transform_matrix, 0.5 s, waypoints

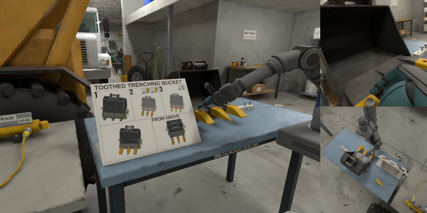R 425 439 120, 69 37 -62, 49 -87 2, 18, tips 13 18 104, 12 62 105, 5 36 62. Base. Camera -302 1037 378, 86 -43 -27, -45 -89 0
matrix: 0.534 0.486 0.692 0.425 0.317 -0.874 0.369 0.439 0.784 0.022 -0.621 0.120; gripper: 0.018; thumb: 0.013 0.018 0.104; index: 0.012 0.062 0.105; middle: 0.005 0.036 0.062
base: 0.000 0.000 0.000

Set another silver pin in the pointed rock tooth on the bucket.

matrix: 0.599 0.230 0.767 0.449 0.149 -0.973 0.175 0.254 0.787 0.010 -0.617 0.158; index: 0.013 0.061 0.105; middle: 0.005 0.037 0.061
